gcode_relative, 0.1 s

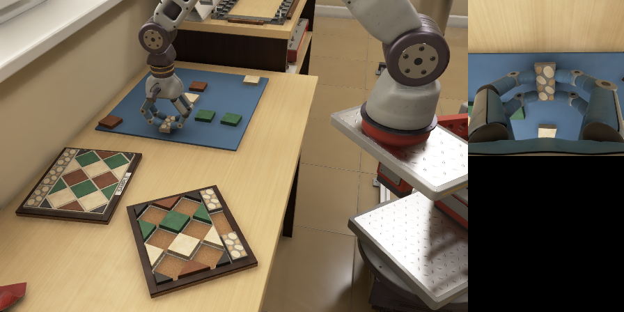R 765 -354 26, -1 0 -100, 75 -67 -1, 24, tips 18 -21 130, 18 19 130, -18 20 130, -18 -20 130. Base. Camera 1085 645 670, -37 -72 -59, -89 46 0

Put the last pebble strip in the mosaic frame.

G91 G1 X1.3 Y9.7 Z9.4 A0.0 B0.0 C1.5 S9.4
